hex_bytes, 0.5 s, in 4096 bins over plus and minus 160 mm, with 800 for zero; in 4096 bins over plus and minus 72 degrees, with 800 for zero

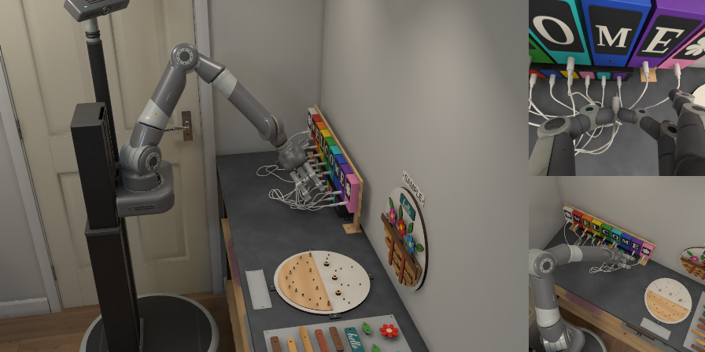R 172 1154 1925, 56 83 -4, 10 -11 -99, 4, tips 0 -16 158, 30 95 177, 0 11 161, -30 95 176. Base. Camera 2144, 0 50 86, 100 1 0

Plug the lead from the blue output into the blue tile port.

9BB77E9AC8318057B7FFF800800800800800800800813814800800800800800800
